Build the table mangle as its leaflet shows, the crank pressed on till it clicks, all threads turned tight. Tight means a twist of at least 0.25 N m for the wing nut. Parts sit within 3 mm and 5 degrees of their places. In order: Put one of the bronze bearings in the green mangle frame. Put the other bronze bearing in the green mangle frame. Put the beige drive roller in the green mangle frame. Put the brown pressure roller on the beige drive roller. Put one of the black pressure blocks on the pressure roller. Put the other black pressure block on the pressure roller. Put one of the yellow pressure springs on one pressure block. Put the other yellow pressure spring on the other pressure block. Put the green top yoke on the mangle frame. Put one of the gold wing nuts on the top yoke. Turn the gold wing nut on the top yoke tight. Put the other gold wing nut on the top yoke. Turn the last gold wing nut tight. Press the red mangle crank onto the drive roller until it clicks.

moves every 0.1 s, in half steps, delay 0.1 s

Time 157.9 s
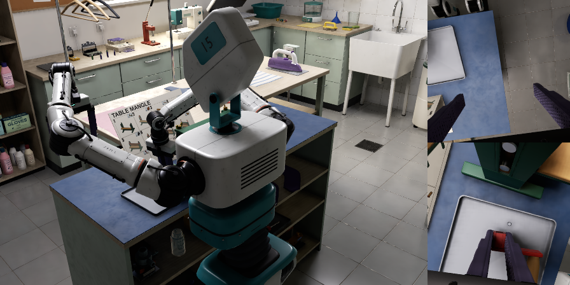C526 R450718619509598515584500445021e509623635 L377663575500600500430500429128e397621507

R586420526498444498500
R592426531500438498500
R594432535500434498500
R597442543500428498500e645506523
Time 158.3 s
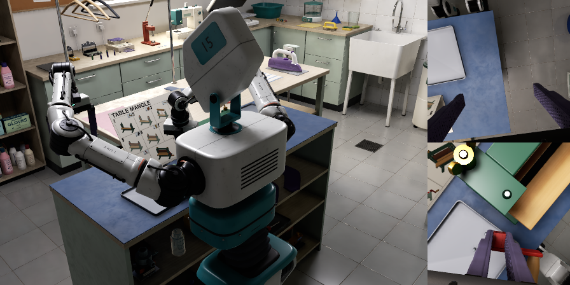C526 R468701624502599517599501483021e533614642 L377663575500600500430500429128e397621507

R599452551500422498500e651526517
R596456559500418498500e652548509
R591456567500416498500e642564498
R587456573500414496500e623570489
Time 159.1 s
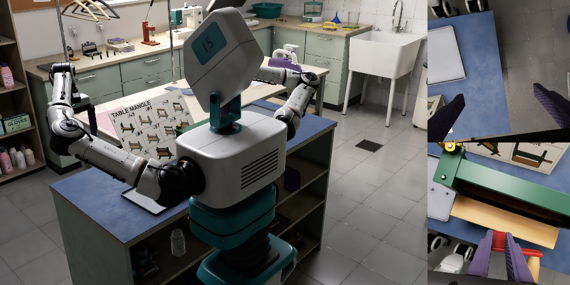C526 R506679652484598509550501587021e589634643 L377663575500600500430500429128e397621507

R551466602500418498500
R544474609502416498500
R538484615502416498500
R532492615504422498500e446466520
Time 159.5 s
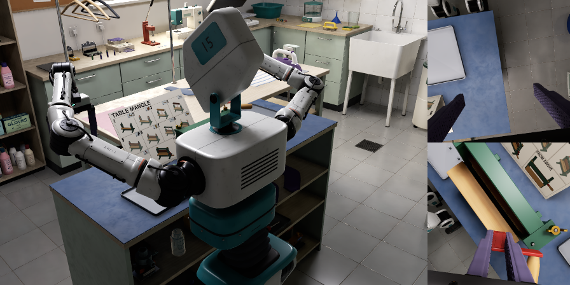C526 R517672673482598497490501599021e590637643 L377663575500600500430500429128e397621507

R524498612504428498500
R516518589504444498500
R507546563504462498500
R505580542504476498500
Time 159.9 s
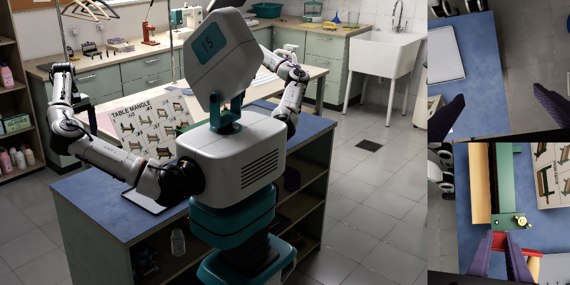C526 R522673695485598488441501581021e577631648 L377663575500600500430500429128e397621507

R504606528502484500500
R503620520502490500500
R501618514502494500500
R499596508502496500500
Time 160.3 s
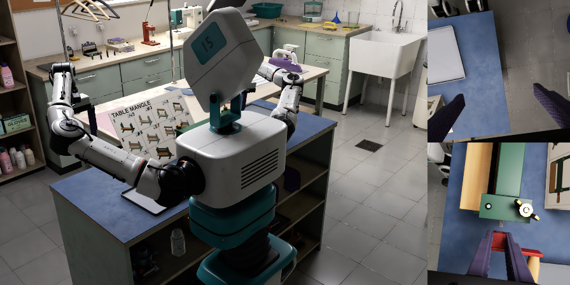C526 R523694702487598487431501572021e575638650 L377663575500600500430500429128e397621507

R500566504e504514500
R500534502
R500510500
hold
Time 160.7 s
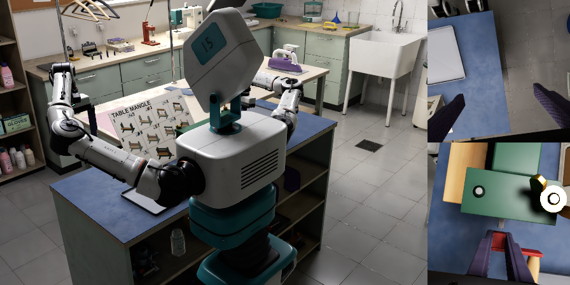C526 R523710703488598487429500571021e575642650 L377663575500600500430500429128e397621507

hold
hold
R500498500498500498500
R498498498496498494500
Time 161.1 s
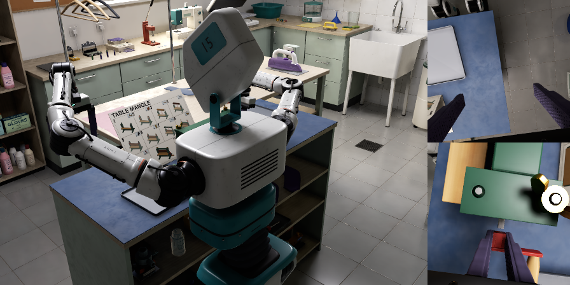C526 R523710703488598487429500571021e575642650 L377663575500600500430500429128e397621507

R496500496496498494500
R494500496
R494498494
R492498493
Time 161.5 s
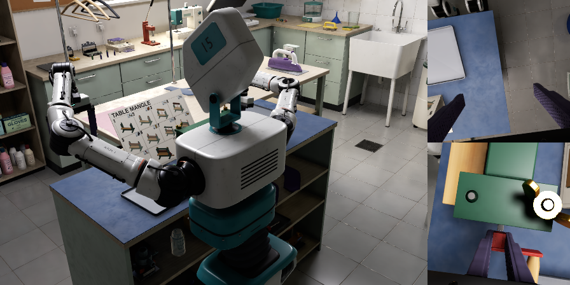C526 R522710702491598485429504570021e572641651 L377663575500600500430500429128e397621507

R492498493
R494498494
R493500491
R500498500500500500500
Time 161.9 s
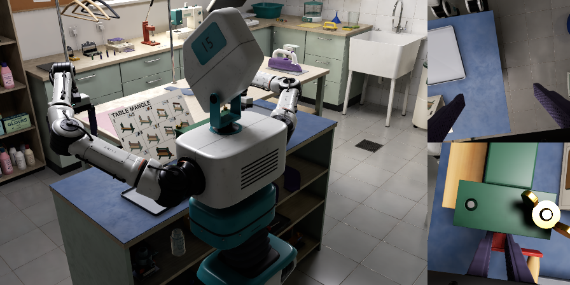C526 R521710701491599486429504570021e573641651 L377663576500600500430500429128e397621507

hold
R502500502
hold
hold
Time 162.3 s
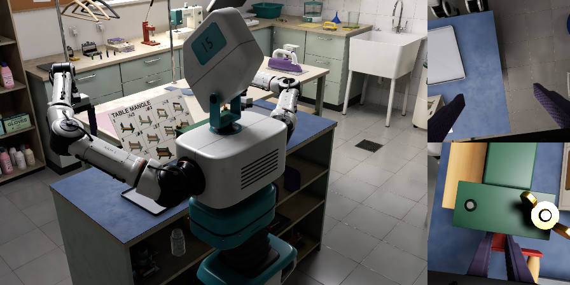C526 R521710701491598485429504570021e572641651 L377663575500600500430500429128e397621507

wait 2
R498500498502500504500
R496500496503500508500
R496500496509500511500
R496500498511500511500
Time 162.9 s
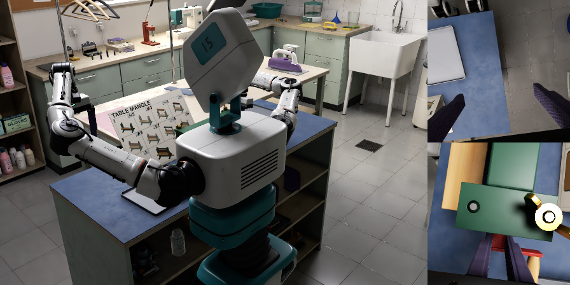C526 R521710701488598486429501570021e575642651 L377663575500600500430500429128e397621507

R498502500513500513500
R500502500509500511500
R500502500498500500500
R500502500487500487500
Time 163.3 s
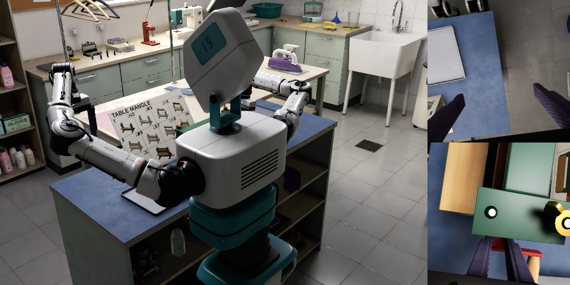C526 R520709701480598495430489570021e583644647 L377663575500600500430500429128e397621507

R500502498483500481500
R500500500483500481500
R502502500485500483500
R502502500487500485500
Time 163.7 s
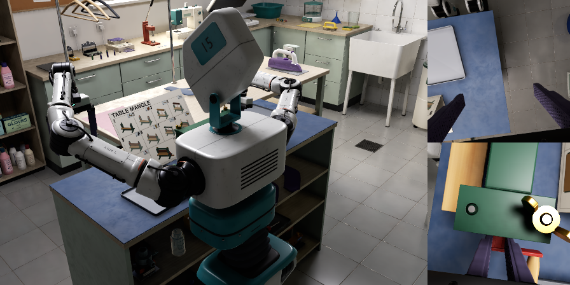C526 R520709701491598483429506570021e571642652 L377663575500600500430500429128e397621507

R502502500489500485500
R502502500491500487500
R502502500498500496500
R500502500506500504500
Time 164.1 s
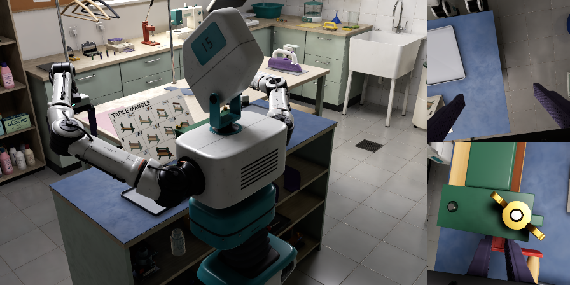C526 R521709700501596473431520569021e559642654 L377663575500600500430500429128e397621507

R500500500508500507500
hold
hold
hold
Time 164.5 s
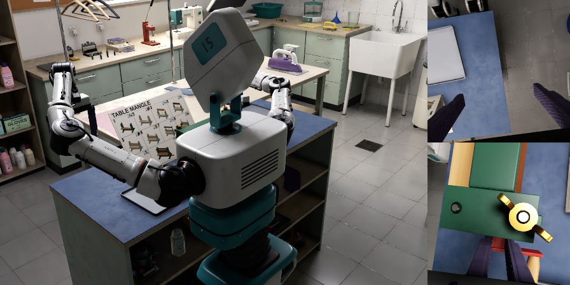C526 R521710700498597477430516570021e563642653 L377663575500600500430500429128e397621507

R496500496
R492500493
R489500489
R489500489
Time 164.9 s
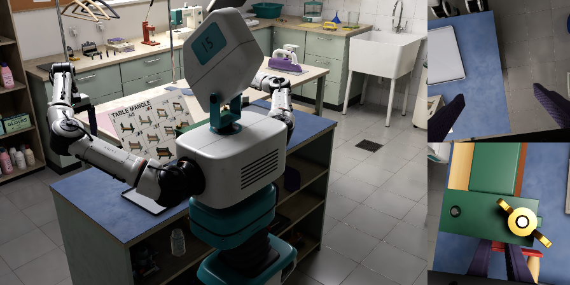C526 R520710700499597477430516570021e563641653 L377663575500600500430500429128e397621507

R489500489
R491500491
R491500491
R489500489
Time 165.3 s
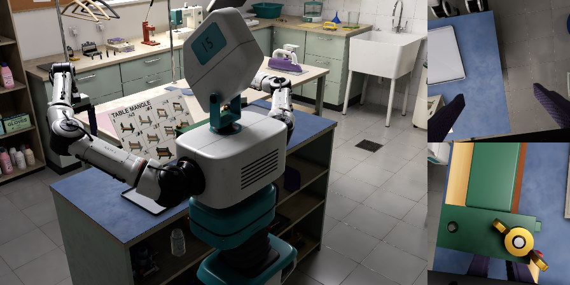C526 R518710698499597477430516570021e564641653 L377663575500600500430500429128e397621507

R487500487
R487500487
R485500485
R483500483
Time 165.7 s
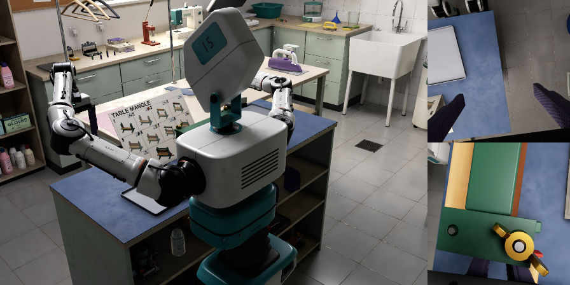C526 R518710697499597477430516570021e564641653 L377663576500600500430500429128e397621507

hold
hold
R487500487
R492500493
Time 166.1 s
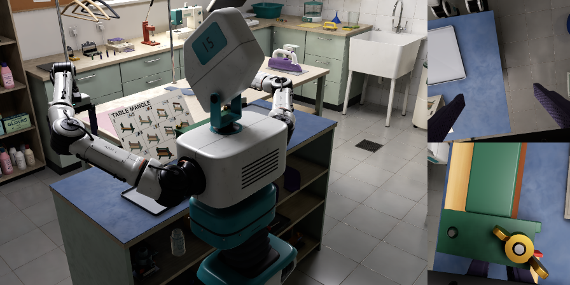C526 R517709697499598478430515570021e565641653 L377663576500600500430500429128e397621507

R498500500
R504500504
R506500506
hold
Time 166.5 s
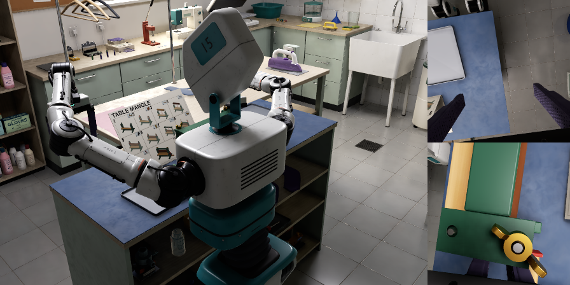C526 R517709697499597477430516570021e564641653 L376663575500600500430500429128e397621507

R506500504 L502500502
L502500502
hold
R504500504 L500500500
R502500500500500500500
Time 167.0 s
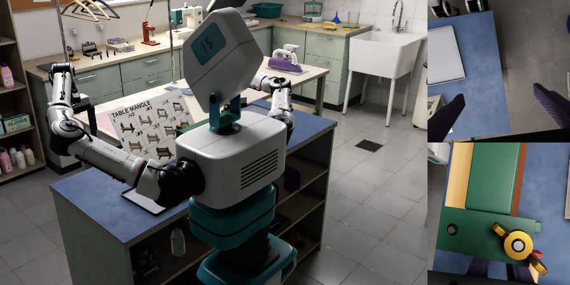C526 R518709697499597477430516570021e564641653 L377663575500600500430500429128e397621507

hold
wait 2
R500498500
hold
hold
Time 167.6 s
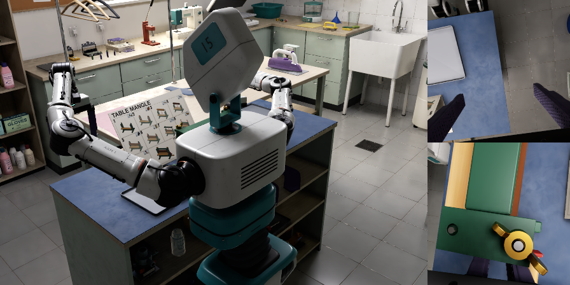C526 R518709697499597477430516570021e564641653 L377663575500600500430500429128e397621507

hold
R500500500502500500515
R500500500500500500500
hold
hold
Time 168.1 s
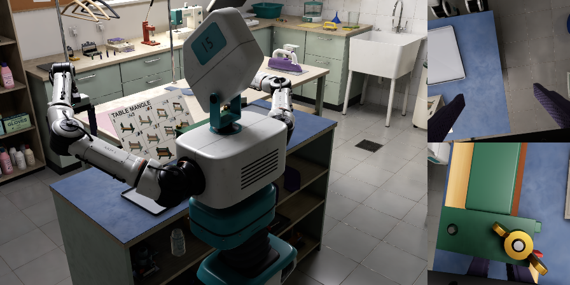C526 R518709697499597477430516570021e564641653 L377663575500600500430500429128e397621507

hold
hold
hold
hold
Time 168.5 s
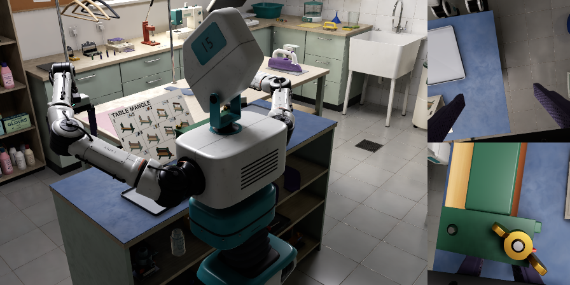C526 R518709697499597477430516570036e564641653 L377663575500600500430500429128e397621507

hold
hold
hold
hold
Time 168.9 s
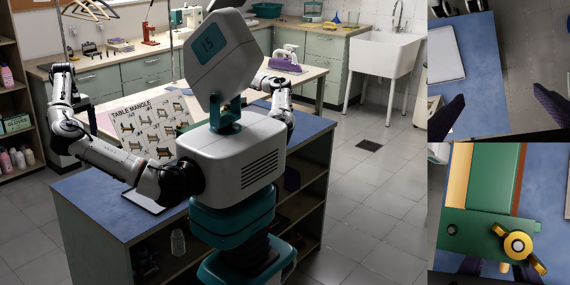C526 R518709697499597477430516570036e564641653 L377663575500600500430500429128e397621507

R502502502511500515464
R504502504520500526500
R506500502517500519500
hold
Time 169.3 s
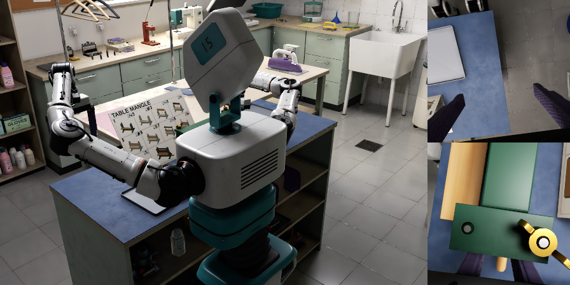C526 R518710698488598486429502570036e573642651 L377663575500600500430500429128e397621507

R496500502
hold
hold
hold
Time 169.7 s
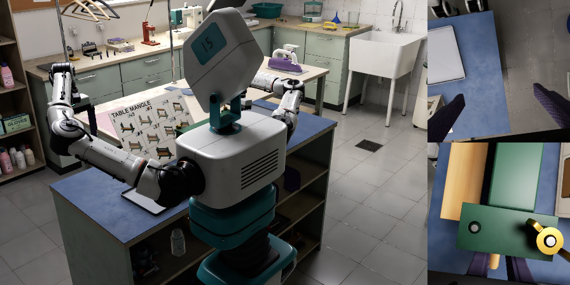C526 R518710698487598487429500570022e576643650 L377663575500600500430500429128e397621507

hold
R500502500500500500514 L500500500
hold
hold
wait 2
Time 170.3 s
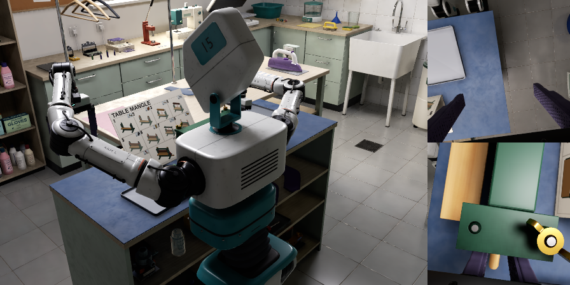C526 R518710698487598487429500570036e576643650 L377663575500600500430500429128e397621507

hold
R500494500
R500464500
R500428500500500502500
R500398500
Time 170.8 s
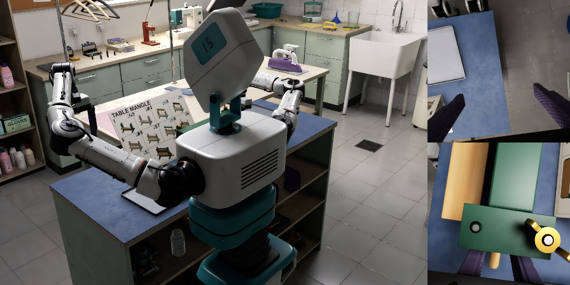C526 R518707698487598487429500570036e576642650 L377663575500600500430500429128e397621507

R500384500
R500380500e472452498
R504386494500500498500
R518408473502498496500
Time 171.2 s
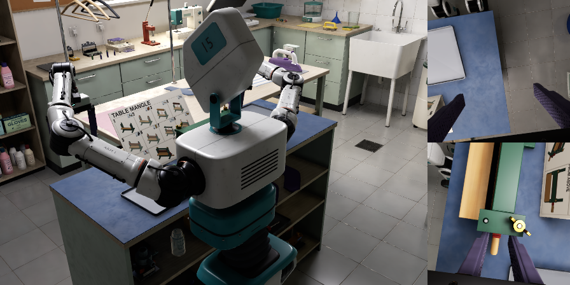C526 R519683698487598487429499571036e573634650 L377663575500600500430500429128e397621507

R536438450507500492500
R555464430511500487500
R564474418513500485500e578512470
R555480430511500487500e564500469
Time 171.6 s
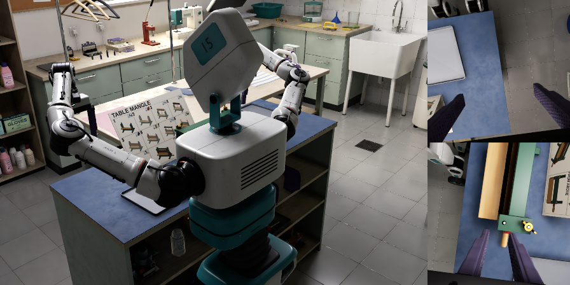C526 R526668689492599493429500570036e580631646 L377663575500600500430500429128e397621507

R538488449507500490500e542488473
R520496473e523494484
Re506498494
hold
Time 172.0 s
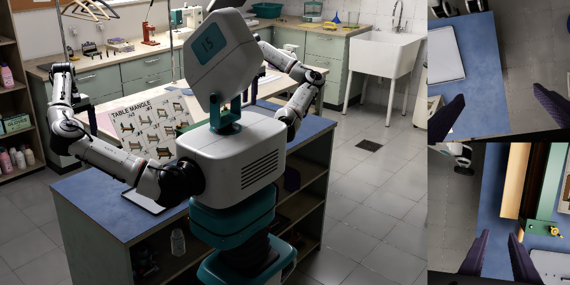C526 R534664677499600500429499570036e591631640 L377663575500600500430500429128e397621507

hold
hold
hold
hold
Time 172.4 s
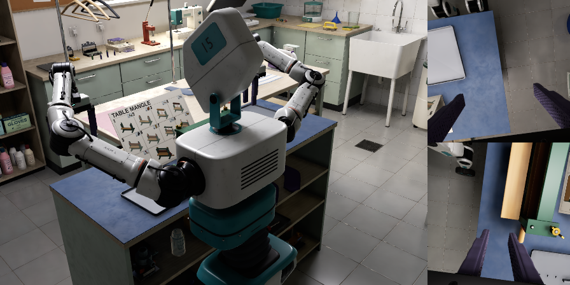C526 R534665677499600499429500570036e591631640 L377663575500600500430500429128e397621507

hold
hold
hold
hold
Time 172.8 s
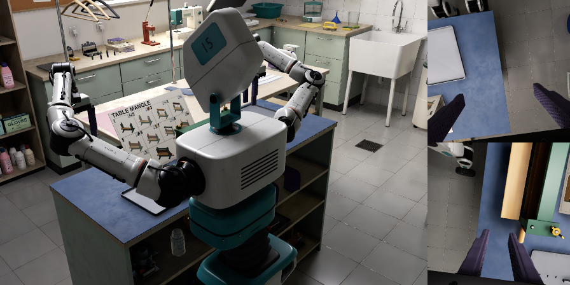C526 R534665677499600499429500570036e591631640 L377663575500600500430500429128e397621507

hold
hold
hold
hold
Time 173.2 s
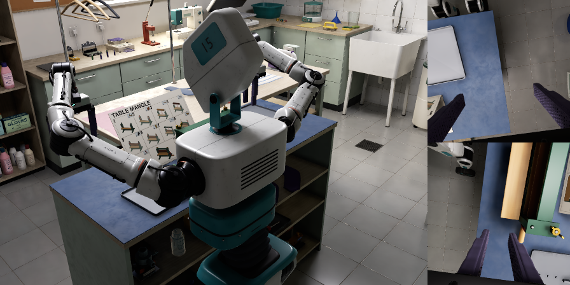C526 R534665677499600499429500570036e591631640 L377663575500600500430500429128e397621507

done
